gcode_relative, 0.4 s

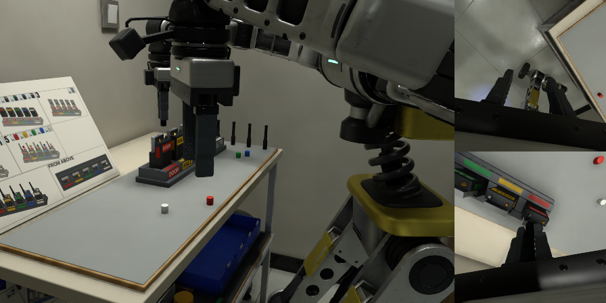R 486 -186 988, 0 0 -100, -35 94 0, 14. L 350 335 1039, 0 0 -100, 33 -94 0, 54. Base. Camera 312 781 1180, 0 -96 -28, -100 -2 4

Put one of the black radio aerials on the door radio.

T1 G91 G1 X4.2 Y23.4 Z-10.7 A-0.1 B0.1 C4.0 S0.2
